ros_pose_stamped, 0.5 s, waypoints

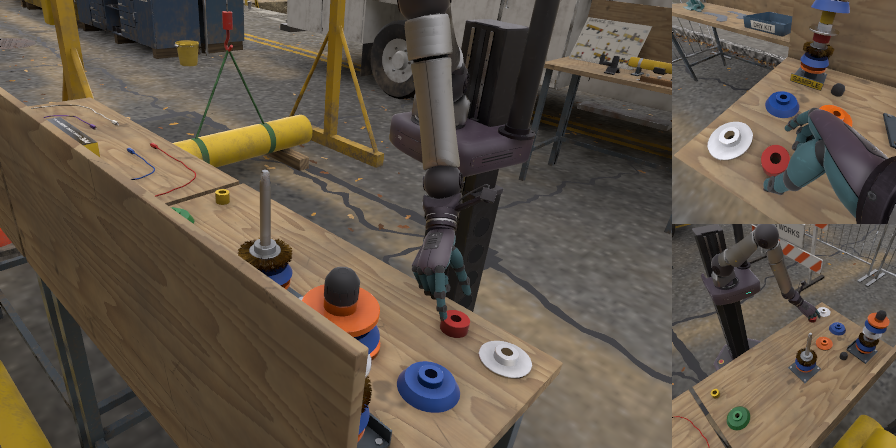R 360 414 65, -16 47 -87, 95 32 -1, 58, tips 15 -3 124, 15 96 126, 6 43 74, -10 40 66, -21 39 60. Base. Camera 1011 939 653, -50 -72 -48, -84 54 6
pose: {position: {x: 0.3600, y: 0.4142, z: 0.0646}, orientation: {x: -0.564, y: -0.785, z: -0.147, w: 0.210}}
gripper: {position: 0.0576}
thumb: {thumb_x: 0.0148, thumb_y: -0.0030, thumb_z: 0.1241}
index: {index_x: 0.0151, index_y: 0.0958, index_z: 0.1256}
middle: {middle_x: 0.0065, middle_y: 0.0435, middle_z: 0.0738}
ring: {ring_x: -0.0099, ring_y: 0.0402, ring_z: 0.0661}
little: {little_x: -0.0215, little_y: 0.0392, little_z: 0.0597}
base: {forward: 0.0000, left: 0.0000, turn_left: 0.000}

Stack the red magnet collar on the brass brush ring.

pose: {position: {x: 0.3569, y: 0.4192, z: 0.0473}, orientation: {x: -0.562, y: -0.786, z: -0.148, w: 0.210}}
gripper: {position: 0.0577}
thumb: {thumb_x: 0.0149, thumb_y: -0.0030, thumb_z: 0.1241}
index: {index_x: 0.0151, index_y: 0.0964, index_z: 0.1256}
middle: {middle_x: 0.0065, middle_y: 0.0434, middle_z: 0.0734}
ring: {ring_x: -0.0099, ring_y: 0.0406, ring_z: 0.0655}
little: {little_x: -0.0210, little_y: 0.0394, little_z: 0.0588}
base: {forward: -0.0008, left: -0.0003, turn_left: 0.000}
